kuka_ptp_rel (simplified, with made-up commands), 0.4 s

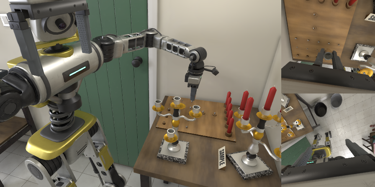R joints 164 40 -116 98 -33 109 -125, 286 -187 533, 0 0 -100, 0 -100 0, 110. L joints 76 78 -82 100 -94 85 26, 405 421 148, 0 0 -100, 8 -100 0, 26. Torso joints 455. Base. Camera 571 -433 648, -41 77 -50, 89 45 -3

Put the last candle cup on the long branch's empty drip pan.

R: PTP_REL {A1 -0.04, A2 0.08, A3 -0.04, A4 0.25, A5 -0.05, A6 -0.18, A7 0.06}
L: PTP_REL {A1 6.59, A2 -4.14, A3 1.70, A4 12.16, A5 3.45, A6 7.97, A7 56.28}
L: GRIP(19.8)
SET_torso({t1 1.2})
